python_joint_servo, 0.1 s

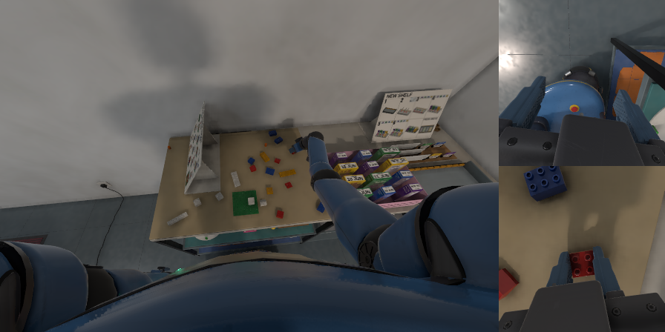R joints 18 40 38 21 -57 -48, 711 -354 874, 44 17 -88, 37 -93 0, 31. L joints 80 0 47 0 -47 0, 121 452 601, 0 0 -100, 98 -18 0, 94. Torso joints 768. Base. Camera 100 -8 1681, 54 -6 -84, -11 -99 0
right.servo_j([0.319, 0.693, 0.657, 0.365, -0.994, -0.842])
right.gripper.move(0.031)
left.servo_j([1.401, -0.005, 0.816, -0.001, -0.812, -0.006])
left.gripper.move(0.094)
torso.move(0.768)
base.move(0.000, 0.000, 0.000)

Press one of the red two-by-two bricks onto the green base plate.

right.gripper.move(0.019)
